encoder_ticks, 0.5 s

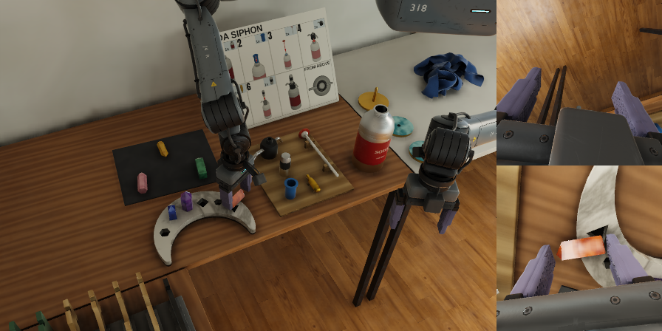R joints 31 78 -69 103 -55 -17 -132, 309 -461 820, 0 1 -100, 85 -52 0, 67. L joints 23 -4 -51 94 37 -109 15, 448 -43 939, 12 -3 -99, -1 -100 3, 94. Torso joints 502. Base. Camera 1109 -351 1781, -69 -7 -72, -10 99 0
2400,2940,1261,3221,1426,1852,549,67,2309,2007,1473,3112,2465,808,2215,94,502,0,0,2048

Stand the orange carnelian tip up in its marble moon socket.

2393,2988,1275,3298,1444,1810,676,63,2309,2007,1472,3113,2465,808,2215,94,502,0,0,2048
